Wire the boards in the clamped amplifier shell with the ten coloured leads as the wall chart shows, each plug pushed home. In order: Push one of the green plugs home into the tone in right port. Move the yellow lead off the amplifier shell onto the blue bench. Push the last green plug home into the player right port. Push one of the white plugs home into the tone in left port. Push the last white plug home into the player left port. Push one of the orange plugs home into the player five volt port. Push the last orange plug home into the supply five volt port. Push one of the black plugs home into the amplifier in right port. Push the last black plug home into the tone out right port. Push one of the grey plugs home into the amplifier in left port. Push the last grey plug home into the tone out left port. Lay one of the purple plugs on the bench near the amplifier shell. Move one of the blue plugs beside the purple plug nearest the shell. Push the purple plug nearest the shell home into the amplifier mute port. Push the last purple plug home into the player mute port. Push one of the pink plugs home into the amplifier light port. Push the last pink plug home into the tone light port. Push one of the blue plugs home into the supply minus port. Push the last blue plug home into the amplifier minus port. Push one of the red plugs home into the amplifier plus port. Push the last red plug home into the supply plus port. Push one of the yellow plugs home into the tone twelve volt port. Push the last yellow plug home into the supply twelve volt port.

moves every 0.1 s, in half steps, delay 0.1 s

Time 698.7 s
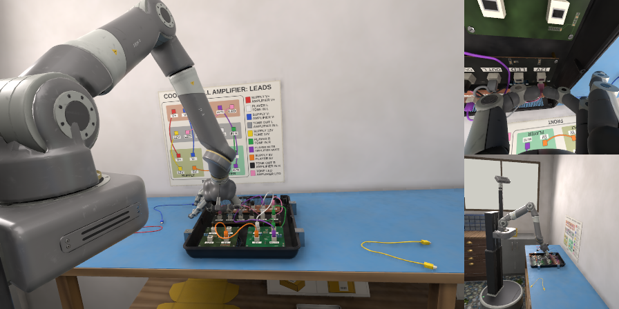C511 R478595477490587549401486505004t500485658i530603673m500512661r470595677e451445422

R499496491481502500500t500505498
R500496494480502497500
R500496494480502497500
R496498492482502498500
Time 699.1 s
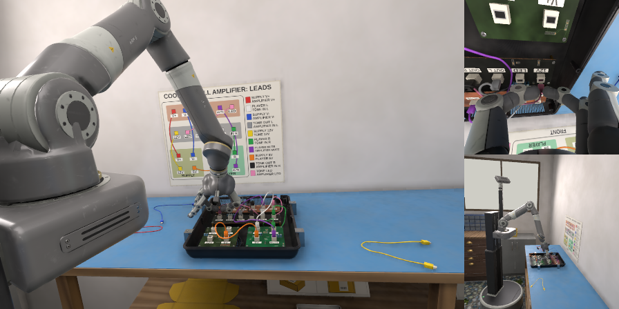C511 R478594475491593536401488508004t500484658i530603674m500512661r470595677e448443421

R498498495486502497500
Rm500491495
hold
R503500499
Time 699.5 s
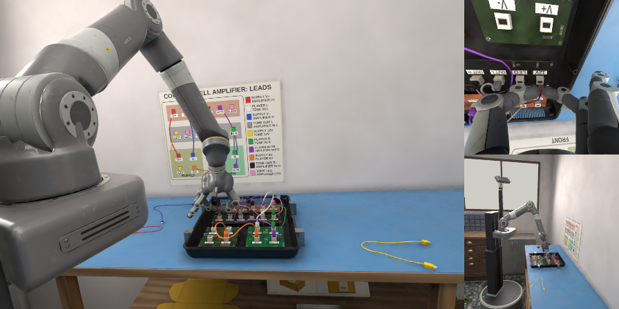C511 R477594474493596529401490510004t500484658i530603674m500512661r470595677e443443422

hold
hold
hold
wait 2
R499492502504500499500
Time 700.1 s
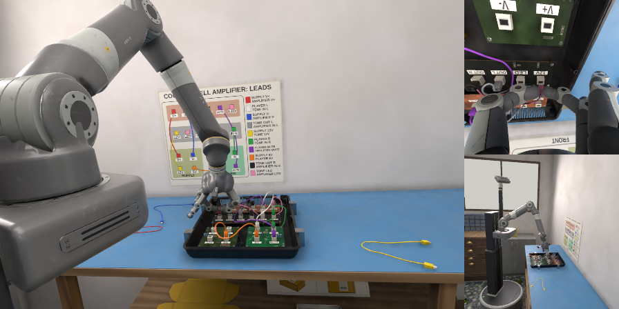C511 R478594474493596529401490510004t500484658i530603674m500512661r470595677e443443422

R500482500510498501500
R502478488508496507500
R508482477504496514500
R523490483t500506496m500490494
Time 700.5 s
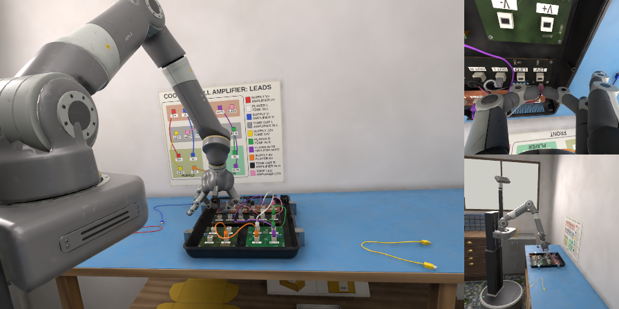C511 R478591473491594533401487508004t500484659i530603674m500512661r470595677e446440420

R537498490501498504500t500507496m500489493
R542500494t500506496m500490494
R540500495500500500500t500505497m500491495
R522504497498504493500
